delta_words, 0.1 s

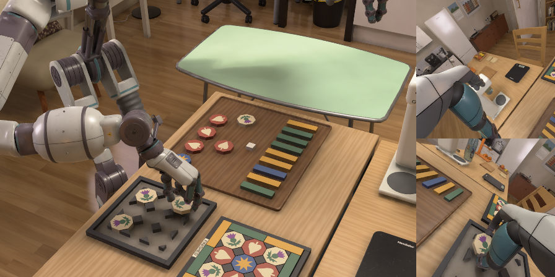R -83 1080 1178, 0 100 0, 88 0 -47, 34, tips 21 20 153, 21 94 155, 9 55 79. L 370 636 1437, 0 100 0, -65 0 76, 119, tips 22 14 152, 30 -130 154, 6 -130 154. Camera 1135, -1 59 80, 100 1 0

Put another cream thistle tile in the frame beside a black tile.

R down 3 tipaway 0 close 15t500510499i501491499m500500500 L right 0
